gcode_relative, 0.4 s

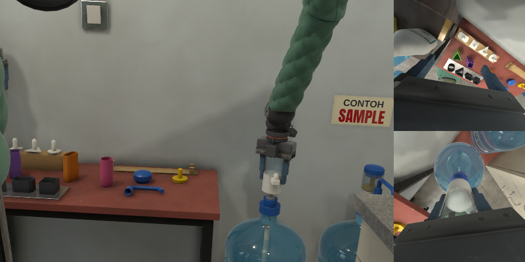R 374 -861 827, 0 0 -100, -76 -65 0, 58. L 740 -14 1058, 0 0 -100, 0 -100 0, 110. Camera -591 -287 1238, 92 -30 -24, -30 -95 5

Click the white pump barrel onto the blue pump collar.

T1 G91 G1 X-0.2 Y0.0 Z-33.0 A0.0 B0.0 C0.0 S48.1
T2 G91 G1 X0.1 Y-0.5 Z-0.1
